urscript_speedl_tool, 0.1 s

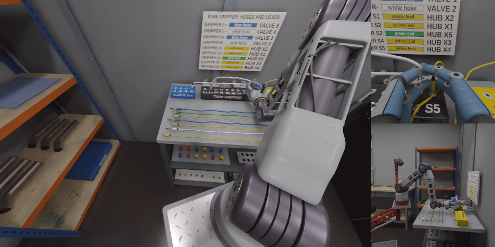R 415 404 696, 5 -6 100, 100 -5 -6, 0, tips 19 -18 150, 18 -10 139, -18 11 145, -18 -11 145. Camera 500, 0 74 68, 100 0 0

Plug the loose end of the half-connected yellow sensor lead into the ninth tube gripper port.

speedl(in_tool([0.019, 0.000, 0.004, 0.00, 0.00, 0.00]), a=5)
rq_move(255)
set_thumb([0.000, 0.000, 0.000])
set_index([0.000, 0.000, 0.000])
set_middle([0.000, 0.000, 0.000])
set_ring([0.000, 0.000, 0.000])
